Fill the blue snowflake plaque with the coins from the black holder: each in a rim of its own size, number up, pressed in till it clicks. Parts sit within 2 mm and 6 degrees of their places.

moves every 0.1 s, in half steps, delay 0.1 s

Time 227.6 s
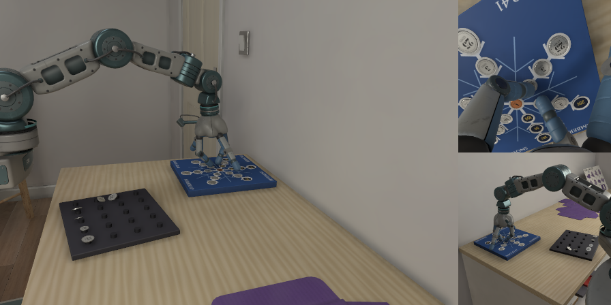C517 R487594515509599506579489561009t500488655i624500638m500516658r376500638e422507478

R500520502t500494504
Rt500492505
Rt500491505
R501510504t500490506
R499498504t500489506
R493480494500500502500t500489506
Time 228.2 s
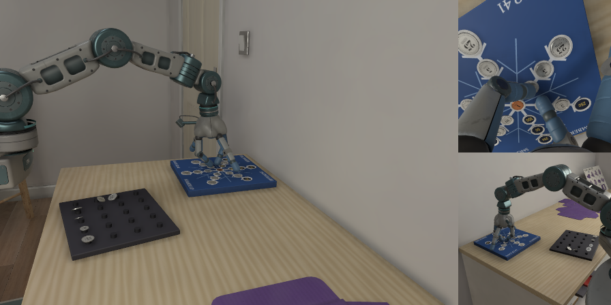C517 R487593515509599506578489561009t500487656i624500638m500516658r376500638e422506477

R483464475t500490504
R473460448500500502500t500498500
R456476424t500504497
R446492407497500503500t500506497
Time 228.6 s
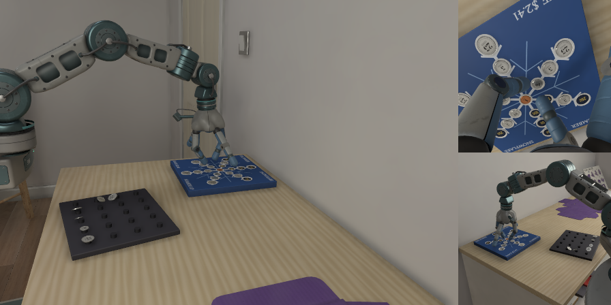C517 R483587508508600506578490561019t500478660i624500638m500516658r376500638e416498470

R443496402e454466434
R445498403e449472430
R443498400499500504500
R443498402
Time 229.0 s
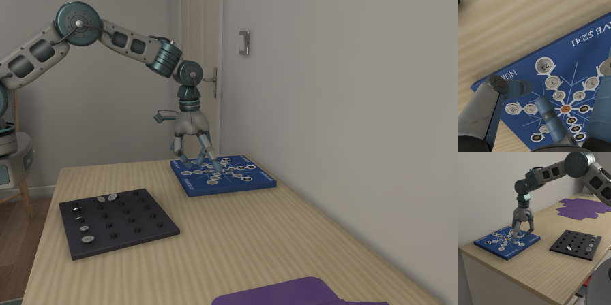C517 R471586487507600505579492561013t500483658i624500638m500516658r376500638e405491455

R442500404497500503500
R443500402497500503500
R445498401
R445498401499500504500
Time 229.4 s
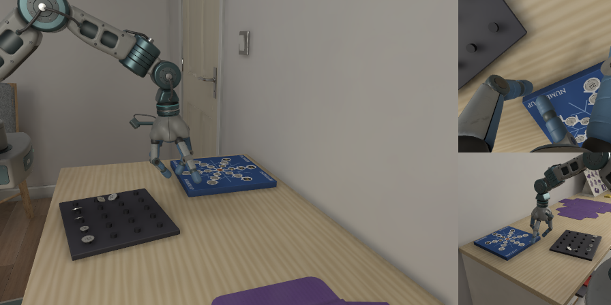C517 R459586466505600503579494561013t500483658i624500638m500516658r376500638e394485443

R445498403497500503500
R443498402497500503500
R443500402497500503500
R445500403e451492456
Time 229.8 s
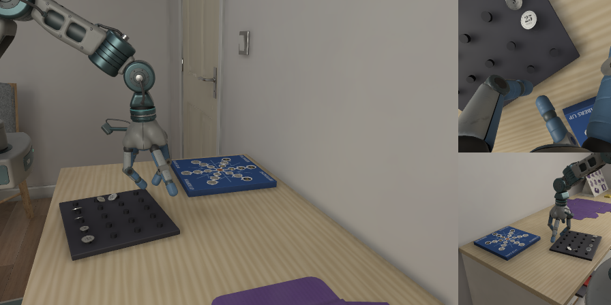C517 R448586448504600502579495562013t500483658i624500638m500516658r376500638e386481435

R445498403499500504500
R442498404499500504500
R443500402497500503500
R449500410497500503500
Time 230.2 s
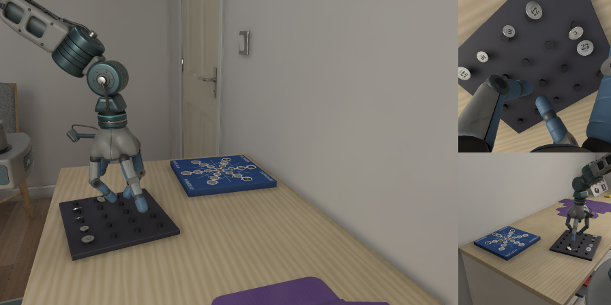C517 R436586427502600502578497562013t500483658i624500638m500516658r376500638e376479426

R456498424497502503500
R468498443
R478500462
R487500478
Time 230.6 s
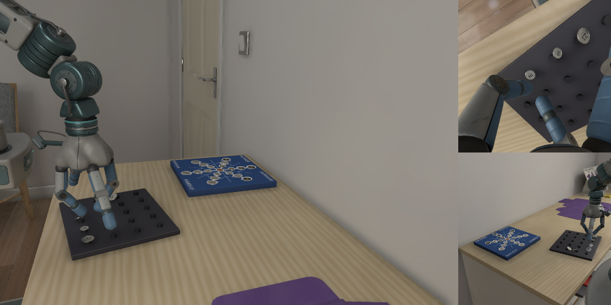C517 R426585409501600500579499562013t500483658i624500638m500516658r376500638e368477419

hold
hold
hold
R496514509
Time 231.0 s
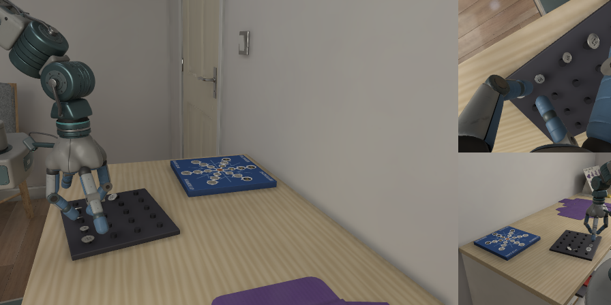C517 R425585408500600500579500561013t500483658i624500638m500516658r376500638e368477419

R492526519
R494530515
R499526506
R500522500
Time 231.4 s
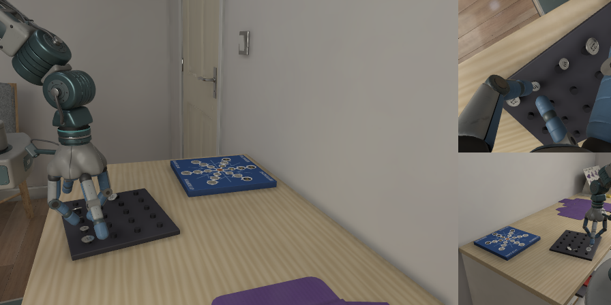C517 R424590410500600500579500561013t500483658i624500638m500516658r376500638e369478420

R500516500
R500510502
R500506500
hold
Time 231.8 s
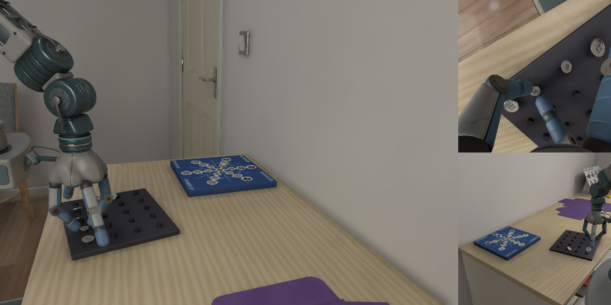C517 R424593410500600500579500561013t500483658i624500638m500516658r376500638e371479419

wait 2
Rt500506500m500495500
hold
Rt500506500m500495500
Rt500506500m500494500
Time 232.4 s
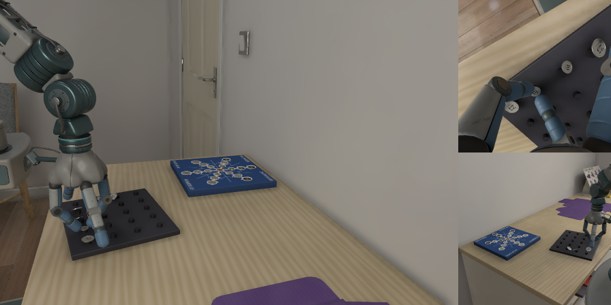C517 R424594410500600500579500561005t500488658i624500638m500512658r376500638e371479419

Rt500506500m500494500
Rt500503499m500497499
Rt500505497i498500502m500493496r501500501
Rt500508496i494500505m500489494r504500503
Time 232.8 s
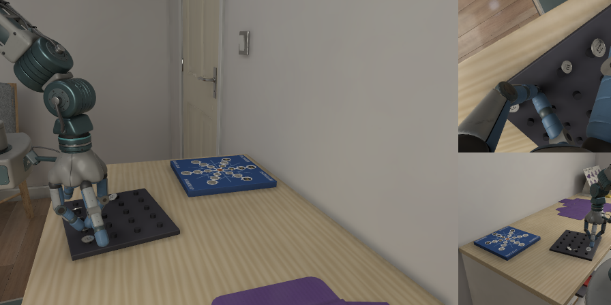C517 R424594410500600500579500561000t500492658i624500638m500509658r376500638e371479419

Rt500511495i493500506m500485492r507500506
Rt500510495i493500505
Ri493500505r507500505
Ri493500505r507500505
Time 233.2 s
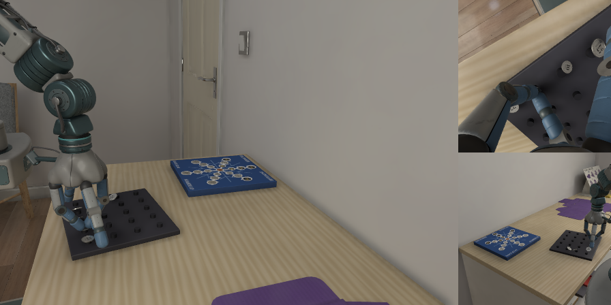C517 R424594410500600500579500561000t500493658i617500644m500509658r382500643e371479419

Ri493500505r507500505
R500498500i493500505r507500505
R500492500i493500504r507500505
R500478498i493500504r507500504
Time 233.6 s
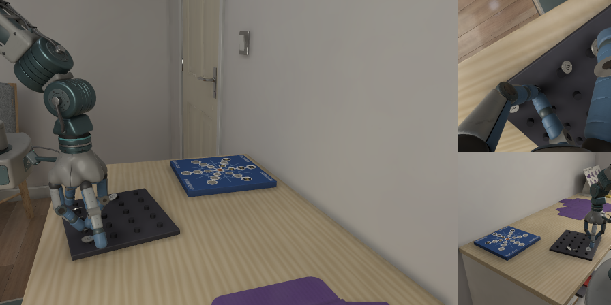C517 R424593410500600500579500561000t500493658i609500650m500509658r390500649e371479419

R503466495i492500504r507500504
R506464491i493500504
R507472487i494500503r506500503
R507484489
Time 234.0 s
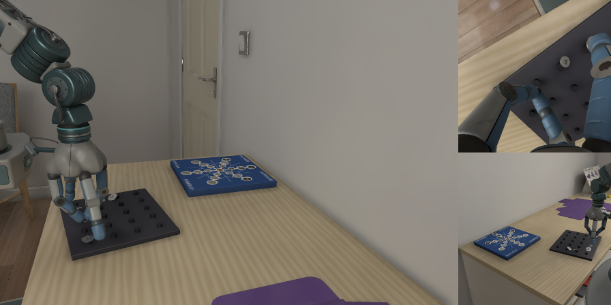C517 R424587409501600500579500561000t500493658i601500654m500509658r397500653e368477419

Rr504500502
Rr503500501
hold
hold
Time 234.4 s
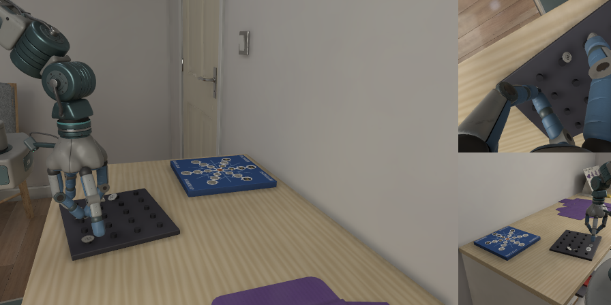C517 R425585408500600500579500561000t500493658i598500655m500509658r403500656e368477419

R507500512
R516500526e510506509
R528500546e521510515
R537500560e527506523
R550502577e542512530
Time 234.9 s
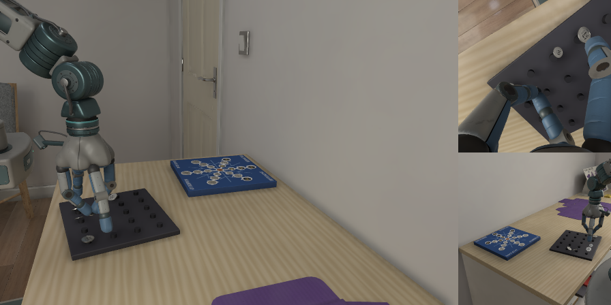C517 R429585415500600500579500561000t500493658i598500656m500509658r403500656e372478422

R557502588
R558500594
R560500594
R560502594
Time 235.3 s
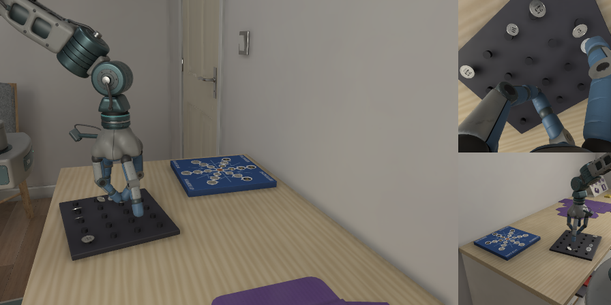C517 R440586431500600500579500561000t500493658i598500656m500509658r403500656e380480428

R560502594
R560502594
R560502594
R560502594e555528552
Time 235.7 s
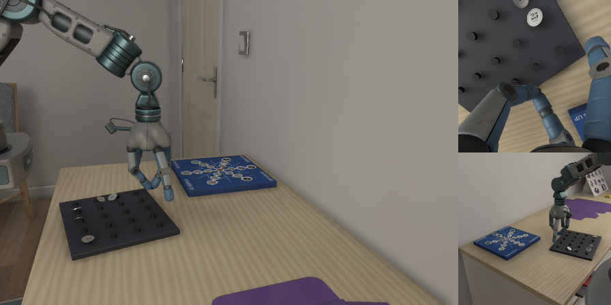C517 R454586453500600500579500561000t500493658i598500656m500509658r403500656e395485441

R562500595e555532554
R560500592e557532557
R560502594e554538558
R560502594
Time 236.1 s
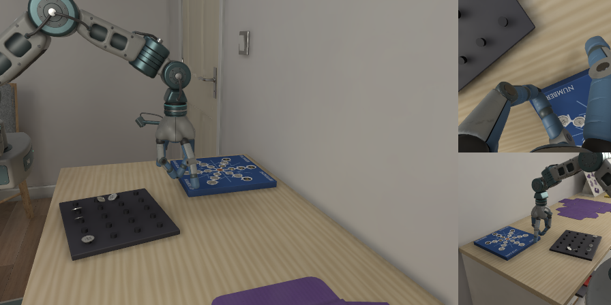C517 R466586471500600500579500561000t500493658i598500656m500509658r403500656e404490450

R560502594
R560502594
R560502594
R560502594
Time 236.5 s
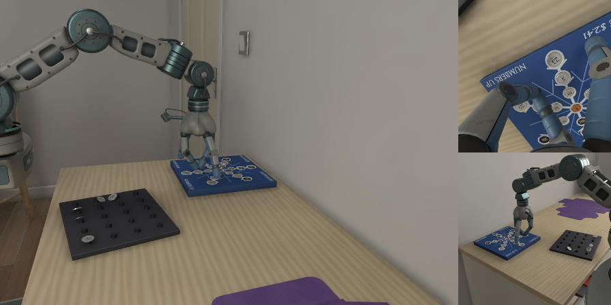C517 R480587494500600500579500561000t500493658i598500656m500509658r403500656e419501468

R558504592
R551508580
R541510563
R529510544
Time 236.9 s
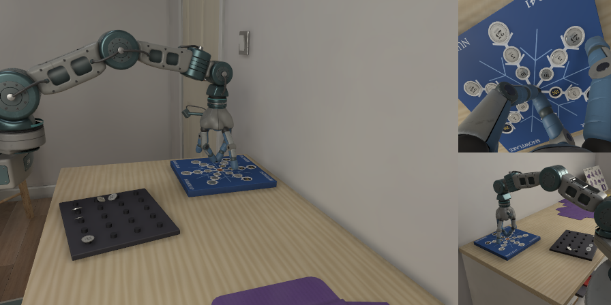C517 R491587510499600500579501561000t500494658i598500656m500509658r403500656e427508480

R518508529
R509504512
R503500503
hold
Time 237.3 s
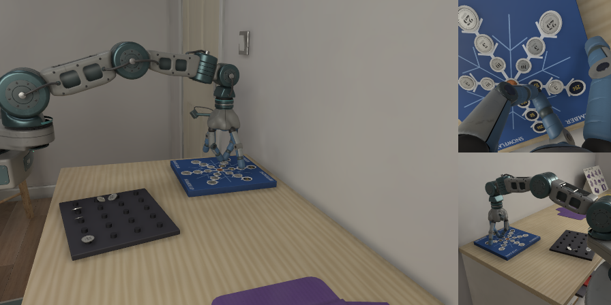C517 R495589517500600500579500561000t500494658i598500656m500509658r403500656e430514487

hold
R498510501
R498518501
R500520500
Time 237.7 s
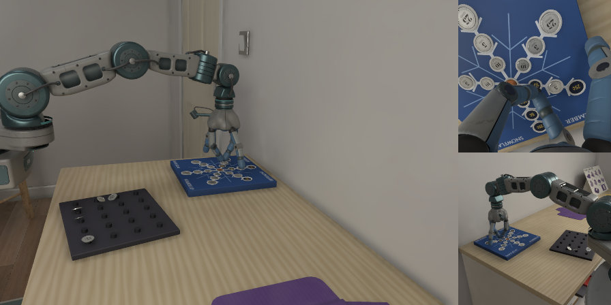C517 R495590517500600500579500561000t500494658i598500656m500509658r403500656e430514487

R500514500
R500510500
R500506500
Re499510496
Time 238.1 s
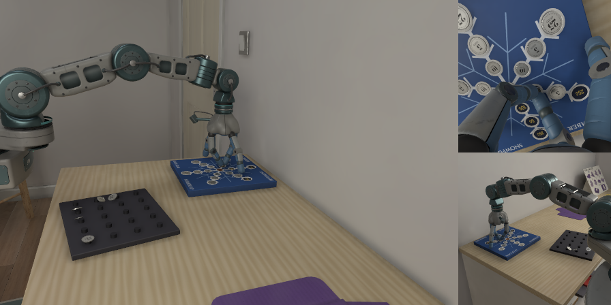C517 R495593517500600500579500561000t500493658i598500656m500509658r403500656e430515487

hold
hold
hold
Rt500508495i502500499m500487493r497500499
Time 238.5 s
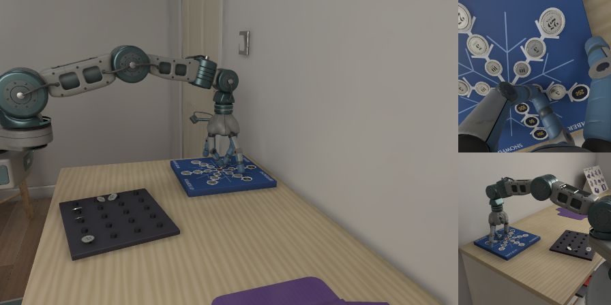C517 R495593517501600500579499561000t500493658i598500656m500508658r403500656e430516486

Rt500501497i512500494m500495496r488500494
Rt500494499i520500488m500504499r478500487
Rt500491500i519500487m500508500r481500487
Rt500491501i517500487m500510501r484500487
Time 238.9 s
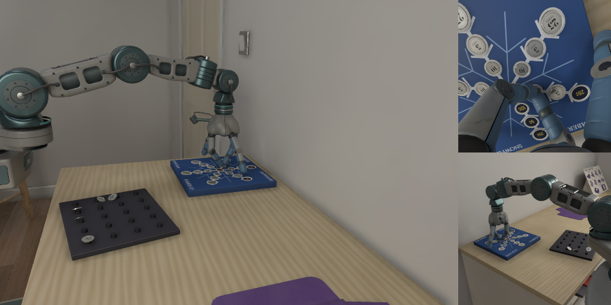C517 R495593517500600500579500561000t500490657i611500649m500509657r389500648e430516486

Rm500509501
Rt500498500r494500495
Rm500501500
R500498500t500501500m500499500
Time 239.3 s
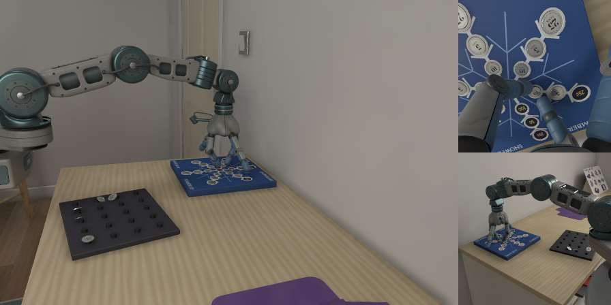C517 R495593517500600500579500561016t500483657i624500638m500518658r377500639e430516486

R501492502503500497500m500498500
R507488506506500491500
R514492510509500488500
R514500511509500490500
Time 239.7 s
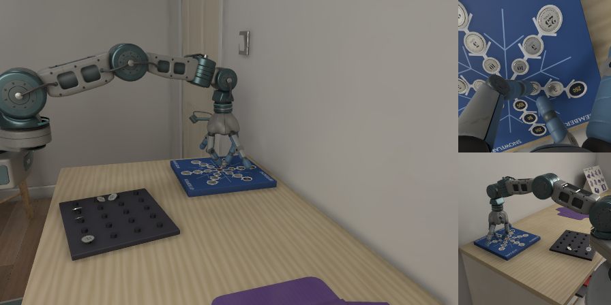C517 R496592518506600504579493561013t500484657i624500638m500516658r376500638e429515484

R506508508505498495500
R498516500
R493522496
R493526496
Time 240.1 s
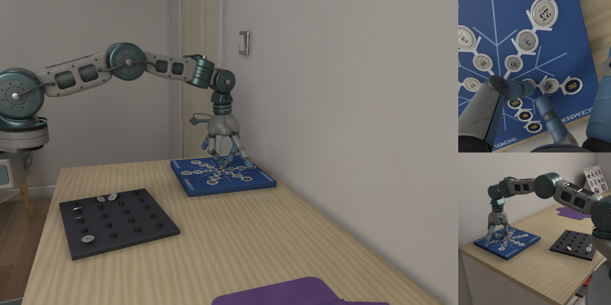C517 R497593519508599506578490562011t500487656i624500638m500516658r376500638e429515483

R496524499500500500500t500496502
Rt500493504
Rt500492505
Rt500490505
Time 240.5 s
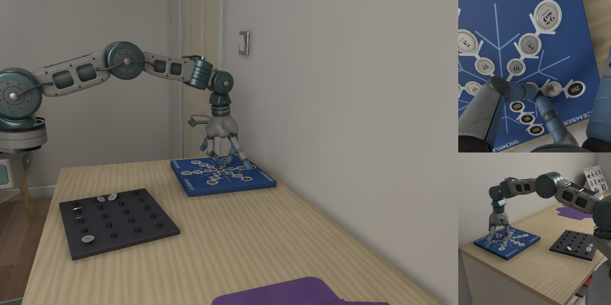C517 R496594519509599506578489562008t500490654i624500638m500516658r376500638e428514482

R500512500t500489506
R500498500t500488506
R494480492t500488506
R485462476500500502500t500489505
R473460448t500498501
